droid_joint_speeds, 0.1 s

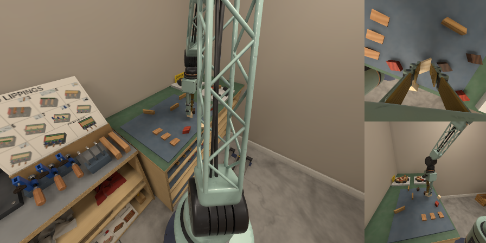R joints 48 21 122 1 37 -66, 427 -443 93, 0 1 -100, 29 -96 0, 35. Torso joints 23. Base. Head -52 41. Camera 32 144 601, 47 -59 -66, -79 -62 0

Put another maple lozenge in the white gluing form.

[0.18, -0.03, -0.27, 0.11, 0.29, -0.03, 0.83, 0.000, 0.000, 0.000, 0.00, 0.00, 0.00]
